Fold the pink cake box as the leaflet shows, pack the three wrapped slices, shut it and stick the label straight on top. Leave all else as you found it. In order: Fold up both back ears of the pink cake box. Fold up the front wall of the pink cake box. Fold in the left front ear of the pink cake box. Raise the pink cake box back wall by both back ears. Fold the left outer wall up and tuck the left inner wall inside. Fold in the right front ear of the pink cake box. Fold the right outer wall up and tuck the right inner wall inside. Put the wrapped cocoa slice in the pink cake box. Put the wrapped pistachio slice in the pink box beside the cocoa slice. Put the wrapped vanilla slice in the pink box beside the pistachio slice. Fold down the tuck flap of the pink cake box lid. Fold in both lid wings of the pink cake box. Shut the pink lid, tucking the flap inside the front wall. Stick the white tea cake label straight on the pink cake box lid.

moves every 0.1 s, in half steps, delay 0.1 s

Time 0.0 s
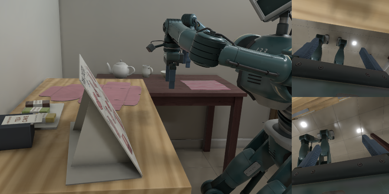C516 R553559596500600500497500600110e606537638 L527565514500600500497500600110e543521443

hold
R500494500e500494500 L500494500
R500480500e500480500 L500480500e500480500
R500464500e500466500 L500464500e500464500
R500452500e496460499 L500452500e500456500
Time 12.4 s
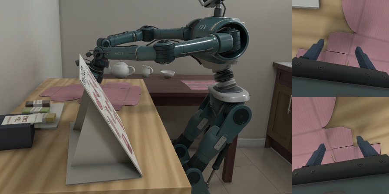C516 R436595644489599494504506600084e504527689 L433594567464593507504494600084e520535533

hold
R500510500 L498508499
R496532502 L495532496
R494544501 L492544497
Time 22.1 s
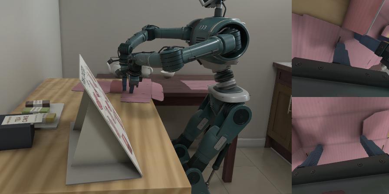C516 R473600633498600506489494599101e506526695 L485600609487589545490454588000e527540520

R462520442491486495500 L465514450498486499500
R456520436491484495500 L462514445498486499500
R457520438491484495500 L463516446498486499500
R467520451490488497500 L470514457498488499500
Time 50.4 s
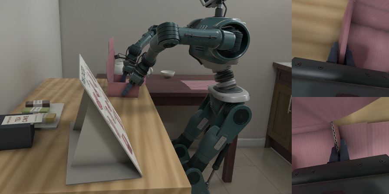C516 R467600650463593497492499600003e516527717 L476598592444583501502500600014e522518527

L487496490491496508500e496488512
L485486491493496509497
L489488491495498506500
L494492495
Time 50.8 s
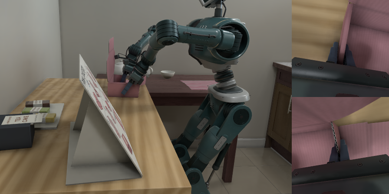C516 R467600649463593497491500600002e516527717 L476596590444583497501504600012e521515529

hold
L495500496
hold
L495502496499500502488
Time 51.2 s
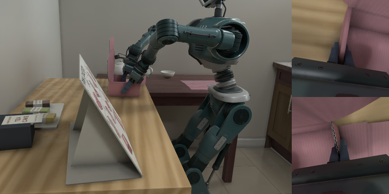C516 R467600649463593496490501600002e517527717 L475595590443582496501505600012e522515529

hold
hold
hold
hold
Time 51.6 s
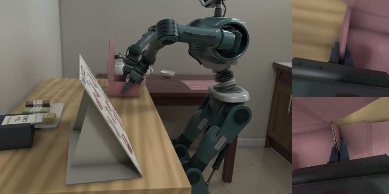C516 R467600649463593495490501600002e517527717 L475595590443582497501504600009e522515528

hold
L497506495497498500508
L495512496500496500500
L491518495
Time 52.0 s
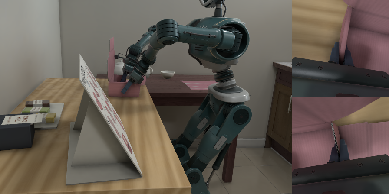C516 R467600649463593496490501600002e516527717 L475596590443582498500503600009e522515528

L487522497
L485528496
L487534497497498500508
L488538496
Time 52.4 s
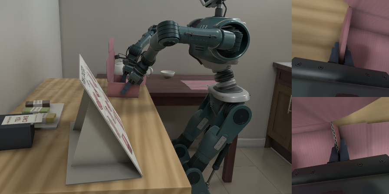C516 R467600649463593497491500600002e516527716 L474597590442582499500501600010e522517527

L490538497
L490538497
L490538497496498499510
L490540497496498499504
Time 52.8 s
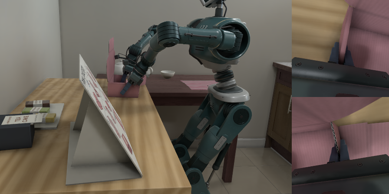C516 R467600649463593497491500600002e516527716 L474598590443582499500501600018e522517528

L490536497
L490536497
L490538497
hold
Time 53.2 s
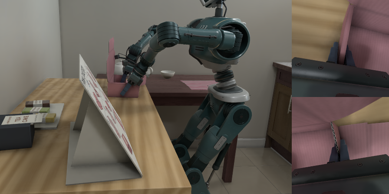C516 R468600649463593497491500600002e516527716 L475598590444583499501502600014e522517528

hold
L491520495498498503504
L492504494499498504512e501494498
L495492494501498506500
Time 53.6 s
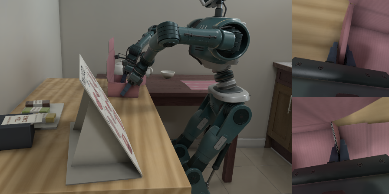C516 R468600649463593497491500600002e516527717 L475598590445583499501501600025e522516527

L501484496502498507500
L514482498503498510500
L526486500502500514500
L533494500500500520500
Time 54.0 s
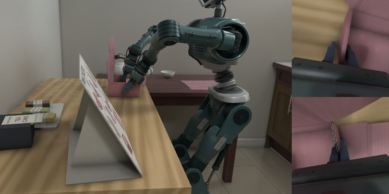C516 R468600649463593496490500599002e516527717 L477594590441580500500500600026e523515526

L531498499498500526500
L520498500499500530500
L509500502499500530500e494524508
L502500501501500518500e495512509
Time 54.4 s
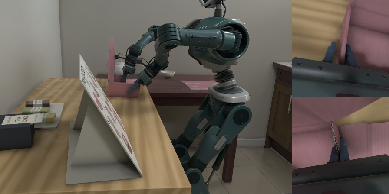C516 R468600649463593496490500599002e516527717 L483593589424565500499500600026e523520525

hold
hold
L497506500496500505497
L499504502494498508500
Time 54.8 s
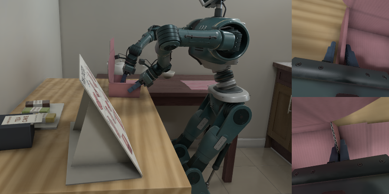C516 R468600649463593496489500599002e516527717 L483592589422563500499500600026e523520525

L500506500494498505497
hold
L497508498497500500497
hold
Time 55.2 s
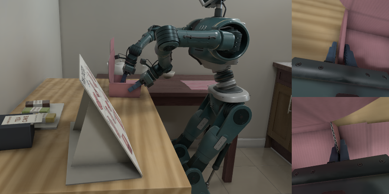C516 R468600648464593496488500599002e516527717 L483592590420560498499502600017e522521527

L497508498498500499497
hold
L498508496497500500497
hold
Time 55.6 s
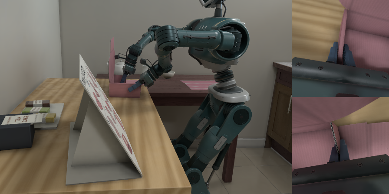C516 R468600648464593496489500599002e516527717 L483592590420560498498502600013e522521528

L498508496498502499497
hold
hold
L497508498497500500497
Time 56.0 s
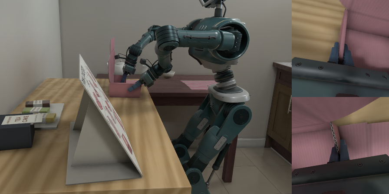C516 R468600648464593496489500599002e516527717 L483592590420560498499502600010e522521527

hold
L497510498499500502500
L492518497499500504500
L487526497499502507500
